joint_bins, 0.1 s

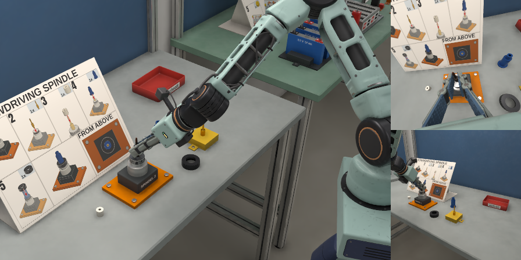R joints 53 50 67 123 -119 48 -76, 615 -41 128, 67 -16 -73, -24 -97 -1, 13. Torso joints 382. Camera 259 983 977, 16 -79 -59, -97 -22 3

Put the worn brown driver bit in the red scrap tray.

129 126 129 128 131 127 126 0 128
